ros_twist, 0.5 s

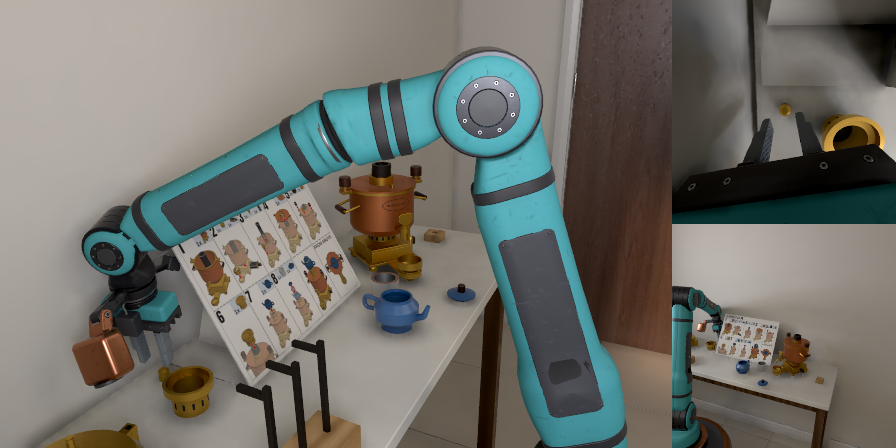R 668 314 54, 8 -15 -99, -90 -45 0, 32. Camera -109 721 564, 63 -70 -33, -76 -65 -4

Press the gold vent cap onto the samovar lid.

twist: {linear: {x: 0.001, y: -0.007, z: 0.000}, angular: {x: 0.00, y: 0.00, z: 0.01}}
gripper: {position: 0.032}
